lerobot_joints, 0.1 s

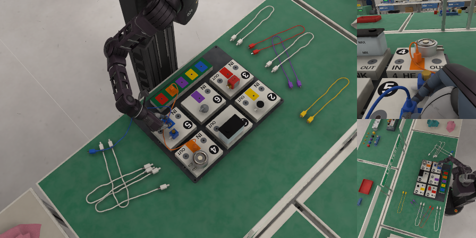R joints -43 9 60 112 87 -64 -7, 193 -390 65, 38 56 -73, 82 -57 -1, 4, tips 14 27 104, 14 51 105, 6 38 53, -8 36 47, -19 35 43. Torso joints 736. Base. Camera 614 -943 1486, -24 37 -90, 89 46 -5
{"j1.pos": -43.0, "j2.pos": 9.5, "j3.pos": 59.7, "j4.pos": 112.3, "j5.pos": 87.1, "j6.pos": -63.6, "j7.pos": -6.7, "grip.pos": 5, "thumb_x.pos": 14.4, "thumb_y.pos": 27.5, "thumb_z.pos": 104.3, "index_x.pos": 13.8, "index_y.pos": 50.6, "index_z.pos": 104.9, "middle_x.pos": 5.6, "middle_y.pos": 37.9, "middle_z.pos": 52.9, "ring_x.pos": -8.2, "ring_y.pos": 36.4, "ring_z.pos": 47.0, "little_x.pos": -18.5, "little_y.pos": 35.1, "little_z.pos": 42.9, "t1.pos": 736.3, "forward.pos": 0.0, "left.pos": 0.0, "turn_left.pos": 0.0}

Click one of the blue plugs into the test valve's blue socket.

{"j1.pos": -42.6, "j2.pos": 9.1, "j3.pos": 59.1, "j4.pos": 111.4, "j5.pos": 86.8, "j6.pos": -63.4, "j7.pos": -7.8, "grip.pos": 0, "thumb_x.pos": 15.4, "thumb_y.pos": 47.5, "thumb_z.pos": 97.3, "index_x.pos": 16.8, "index_y.pos": 30.6, "index_z.pos": 96.9, "middle_x.pos": 5.6, "middle_y.pos": 37.9, "middle_z.pos": 52.9, "ring_x.pos": -8.3, "ring_y.pos": 35.7, "ring_z.pos": 46.7, "little_x.pos": -18.3, "little_y.pos": 35.2, "little_z.pos": 42.9, "t1.pos": 736.1, "forward.pos": -0.1, "left.pos": -0.1, "turn_left.pos": 0.0}
